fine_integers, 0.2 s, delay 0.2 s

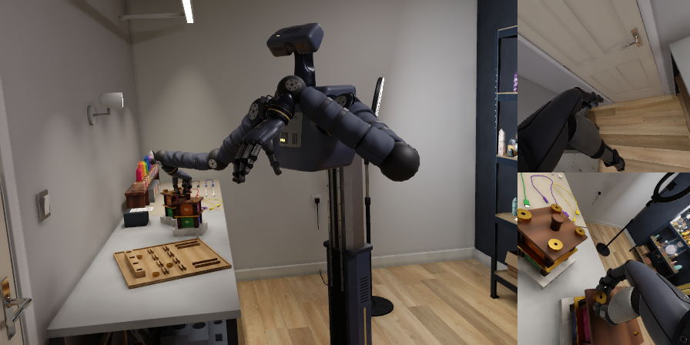R 183 -817 179, -2 -1 -100, -96 -28 2, 18, tips 15 30 124, 24 63 125, 6 64 125, -10 43 56, -22 41 51. L 457 319 436, 0 0 -100, -100 0 0, 96, tips 15 12 123, 21 -106 124, 4 -106 125, -13 -107 122, -28 -104 102. Base. Camera 1070 1307 625, -52 -84 -16, -84 54 -6
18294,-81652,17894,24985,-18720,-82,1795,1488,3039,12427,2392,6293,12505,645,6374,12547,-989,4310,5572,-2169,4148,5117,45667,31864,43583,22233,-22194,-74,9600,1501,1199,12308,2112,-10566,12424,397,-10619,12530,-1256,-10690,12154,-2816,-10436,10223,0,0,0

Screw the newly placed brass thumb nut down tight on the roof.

18204,-81397,17875,25461,-18262,-220,1996,1477,2856,12423,2387,6511,12501,661,6591,12554,-1021,4256,5584,-2105,4069,5141,45685,31954,43555,22225,-22190,-62,9600,1500,1197,12309,2112,-10565,12424,397,-10619,12530,-1257,-10691,12154,-2816,-10436,10223,3,-5,3
